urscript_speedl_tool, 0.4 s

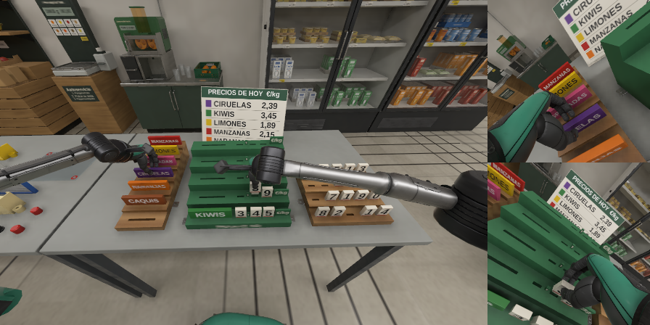R 32 412 360, -2 100 7, 0 -7 100, 7, tips 15 36 124, 24 58 126, 7 58 125, -10 42 56, -22 42 51. L -355 440 462, 0 100 7, 4 7 -100, 22, tips 15 -29 124, 24 -66 125, 6 -65 125, -10 -40 66, -21 -39 60. Base. Head 6 38. Camera 544, 0 67 75, 100 1 0

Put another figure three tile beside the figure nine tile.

speedl(in_tool([0.000, -0.002, 0.008, -0.02, 0.02, 0.00]), a=5) # right
rq_move(255) # right
set_thumb([0.000, 0.000, 0.000]) # right
set_index([0.000, 0.000, 0.000]) # right
set_middle([0.000, 0.000, 0.000]) # right
set_ring([0.000, 0.000, 0.000]) # right
set_little([0.000, 0.000, 0.000]) # right
speedl(in_tool([0.000, 0.000, 0.000, 0.00, 0.00, 0.00]), a=5) # left
rq_move(196) # left
set_thumb([0.000, 0.000, 0.000]) # left
set_index([0.000, 0.000, 0.000]) # left
set_middle([0.000, 0.000, 0.000]) # left
set_ring([0.000, 0.000, 0.000]) # left
set_little([0.000, 0.000, 0.000]) # left
set_base([0.000, 0.000, 0.000])
set_head([0.00, 0.00])
